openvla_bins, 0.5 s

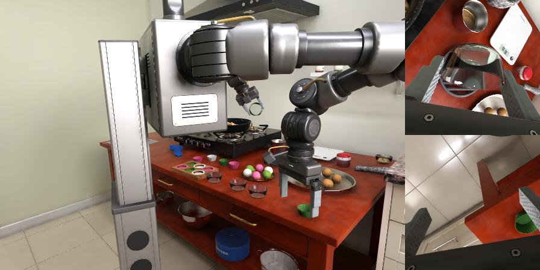R 258 181 690, 4 97 22, -33 -19 92, 110. L 286 -135 1356, 57 70 42, 80 -38 -46, 70. Base. Camera 451, -4 -98 -21

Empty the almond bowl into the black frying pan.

128 128 128 128 128 128 255 155 147 35 78 110 145 148 128 128 128
